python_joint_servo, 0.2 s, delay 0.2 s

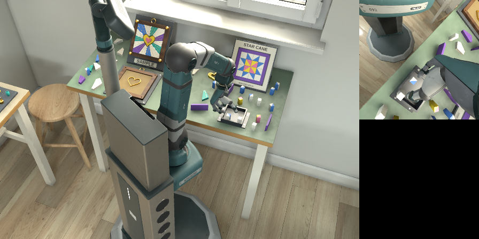R joints -11 2 133 46 -109, 384 23 830, 29 -53 -80, -40 69 -60, 27, tips 15 8 125, 18 60 109, 6 40 64. Torso joints 468. Base. Camera -520 -737 2108, 42 51 -75, 76 -64 0
arm.servo_j([-0.184, 0.038, 2.317, 0.795, -1.902])
arm.gripper.move(0.027)
arm.move_thumb(0.015, 0.008, 0.125)
arm.move_index(0.018, 0.060, 0.109)
arm.move_middle(0.006, 0.040, 0.064)
torso.move(0.468)
base.move(0.000, 0.000, 0.000)

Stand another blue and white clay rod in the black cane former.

arm.servo_j([-0.187, -0.009, 2.300, 0.847, -1.899])
arm.move_thumb(0.015, 0.008, 0.124)
arm.move_middle(0.005, 0.041, 0.065)
